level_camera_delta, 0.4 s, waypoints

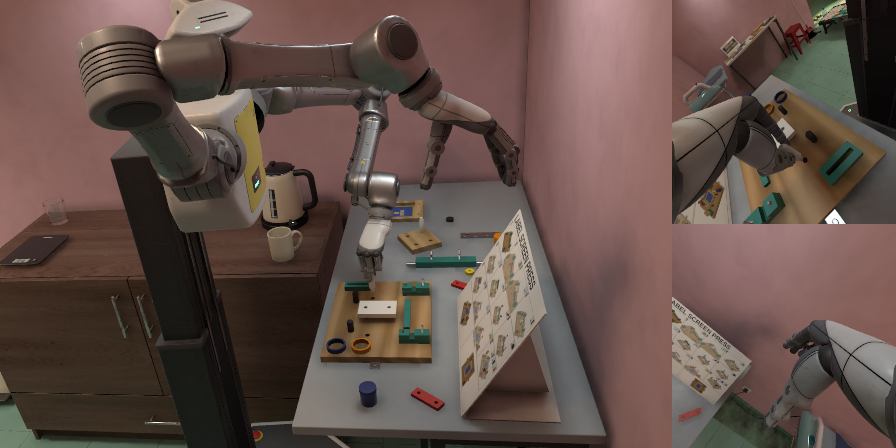R 161 367 842, 0 100 0, 100 0 -3, 104, tips 9 -10 133, 25 112 135, 7 113 135, -11 113 131. L 4 828 1321, 0 100 1, 39 -1 92, 3, tips 16 -36 134, 17 -63 136, 7 -49 68, -11 -47 60. Base. Camera 922, -5 45 89, 99 11 0

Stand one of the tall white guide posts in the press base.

R500500501 L499504501500500500497t501485495i502514495m500500500r500500500 B500500500
